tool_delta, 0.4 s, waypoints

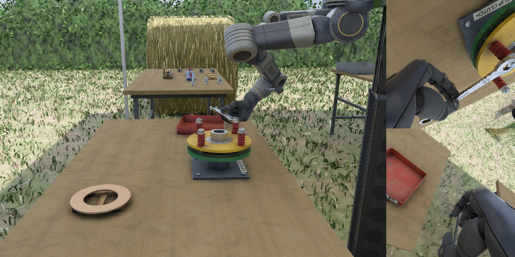R 251 152 1621, 0 100 0, -100 0 10, 18, tips 17 24 107, 17 70 108, 6 44 74, -10 40 66, -21 39 59. L 110 281 1166, -96 -1 -29, 0 -100 3, 2, tips 14 -38 124, 21 -54 125, 5 -55 125, -10 -37 59, -21 -37 54. Base. Camera 424, 0 28 96, 100 1 0

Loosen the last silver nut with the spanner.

R500500500t500500500i500500500m500500500r500500500l500500499 L509500497500500500498t500494499i500506498m499501500r500500501l501500500 B500500500
